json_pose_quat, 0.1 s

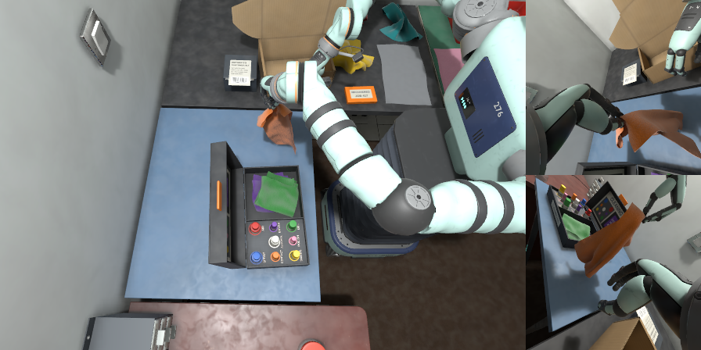R 443 -215 161, 8 5 -100, 82 57 9, 29, tips 13 19 104, 18 60 105, 3 60 105. L 562 -80 260, 0 0 -100, -60 80 1, 0, tips 11 -31 104, 18 -40 105, 4 -33 103. Base. Camera 601 379 870, -2 -39 -92, -100 1 2
{"right": {"position": [0.443, -0.215, 0.161], "rotation": [0.022, 0.463, 0.885, 0.039], "gripper": 0.029, "thumb": [0.013, 0.019, 0.104], "index": [0.018, 0.060, 0.105], "middle": [0.003, 0.060, 0.105]}, "left": {"position": [0.562, -0.080, 0.260], "rotation": [0.001, 0.314, -0.949, -0.003], "gripper": 0.000, "thumb": [0.011, -0.031, 0.104], "index": [0.018, -0.040, 0.105], "middle": [0.004, -0.033, 0.103]}, "base": [0.000, 0.000, 0.000]}

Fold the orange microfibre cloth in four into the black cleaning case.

{"right": {"thumb": [0.012, 0.018, 0.104], "middle": [0.004, 0.061, 0.105]}, "left": {"position": [0.563, -0.082, 0.261], "rotation": [-0.001, 0.318, -0.948, 0.001], "thumb": [0.015, -0.056, 0.093], "index": [0.016, -0.024, 0.097], "middle": [0.004, -0.030, 0.101]}}
